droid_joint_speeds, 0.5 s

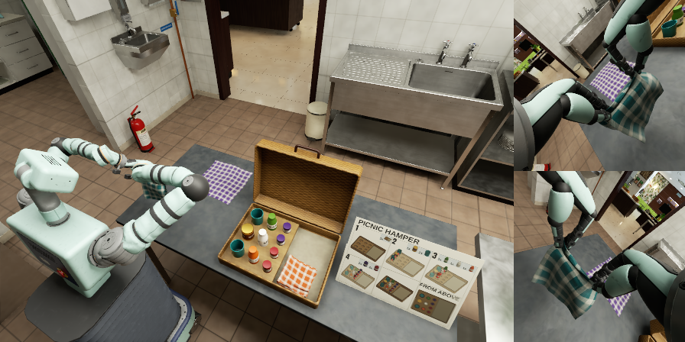R joints 113 61 -86 131 89 -73 112, 417 -34 1060, -3 15 -99, 96 29 1, 0, tips 8 37 102, 18 41 105, 4 52 103. L joints 87 58 -58 132 95 -96 109, 417 56 1061, -3 -15 -99, -95 30 -1, 0, tips 13 -32 106, 19 -43 106, 3 -44 105. Torso joints 238. Base. Camera -119 -859 1944, 62 35 -70, 45 -89 -5

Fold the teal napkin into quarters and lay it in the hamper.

[0.00, 0.00, 0.00, 0.00, 0.00, 0.00, 0.00, 1.00, 0.000, 0.000, 0.000, 0.000, 0.000, 0.000, 0.000, 0.000, 0.000, 0.00, 0.00, 0.00, 0.00, 0.00, 0.00, 0.00, 1.00, 0.000, 0.000, 0.000, 0.000, 0.000, 0.000, 0.000, 0.000, 0.000, 0.000, 0.000, -0.201, -0.005]
